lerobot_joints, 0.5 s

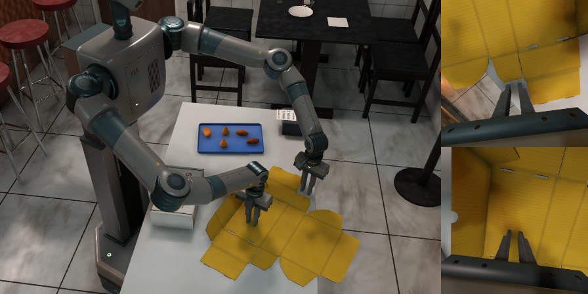R joints 70 16 -99 82 73 -73 -20, 607 -38 15, 0 0 -100, 100 0 0, 18. L joints 83 21 -120 60 101 -59 -58, 722 211 23, -1 0 -100, -99 11 1, 20. Torso joints 810. Base. Camera 1052 -1014 1371, -38 63 -67, 85 52 0
{"right_j1.pos": 70.4, "right_j2.pos": 16.2, "right_j3.pos": -99.1, "right_j4.pos": 81.8, "right_j5.pos": 72.6, "right_j6.pos": -73.3, "right_j7.pos": -20.3, "right_grip.pos": 14, "left_j1.pos": 82.5, "left_j2.pos": 20.6, "left_j3.pos": -120.3, "left_j4.pos": 60.0, "left_j5.pos": 101.5, "left_j6.pos": -58.6, "left_j7.pos": -58.4, "left_grip.pos": 15, "t1.pos": 809.8, "forward.pos": 0.0, "left.pos": 0.0, "turn_left.pos": 0.0}

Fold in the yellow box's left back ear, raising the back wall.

{"right_j1.pos": 69.3, "right_j2.pos": 15.8, "right_j3.pos": -99.7, "right_j4.pos": 80.4, "right_j5.pos": 72.1, "right_j6.pos": -72.2, "right_j7.pos": -21.3, "right_grip.pos": 16, "left_j1.pos": 81.7, "left_j2.pos": 19.8, "left_j3.pos": -120.7, "left_j4.pos": 58.6, "left_j5.pos": 101.5, "left_j6.pos": -57.6, "left_j7.pos": -58.7, "left_grip.pos": 15, "t1.pos": 808.1, "forward.pos": -0.1, "left.pos": 0.1, "turn_left.pos": 0.0}
